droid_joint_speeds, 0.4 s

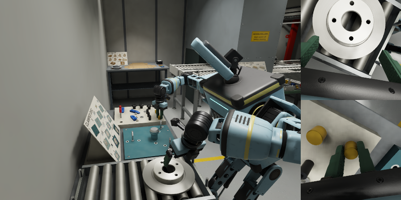R joints 104 90 -88 124 85 -83 -4, 354 -440 19, 0 0 -100, -61 79 0, 24. L joints 148 64 -117 113 -59 66 -37, 461 251 169, 9 -45 -89, -98 -20 0, 110. Torso joints 428. Base. Camera 692 805 622, -20 -92 -34, -98 21 -1

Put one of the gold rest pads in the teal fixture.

[0.03, 0.01, 0.04, 0.01, 0.04, -0.06, 0.00, 0.90, 0.00, 0.00, 0.00, 0.00, 0.00, 0.00, 0.00, 0.00, 0.000, 0.000, 0.000, 0.000]
